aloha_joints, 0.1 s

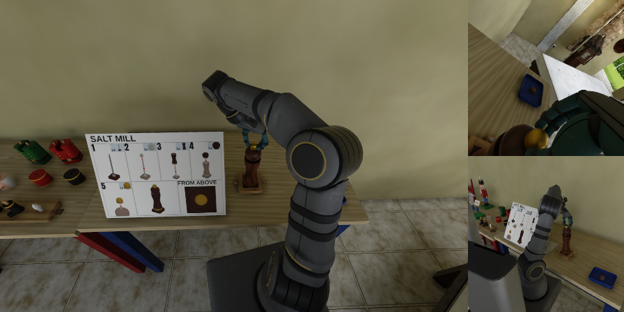R joints 32 23 54 87 -42 110 141, 426 -23 1019, 1 0 -100, -49 -87 0, 22, tips 13 21 105, 20 57 105, 5 56 105. Torso joints 475. Base. Camera 16 140 1446, 65 -16 -74, -23 -97 0
[0.555, 0.403, 0.950, 1.511, -0.727, 1.912, 2.468, 0.28, 0.013, 0.021, 0.105, 0.020, 0.057, 0.105, 0.005, 0.056, 0.105, 0.475, 0.000, 0.000, 0.000]

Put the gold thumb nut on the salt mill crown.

[0.626, 0.302, 0.999, 1.624, -0.758, 1.775, 2.252, 0.39, 0.014, 0.016, 0.105, 0.020, 0.063, 0.105, 0.005, 0.063, 0.105, 0.475, 0.000, 0.000, 0.000]
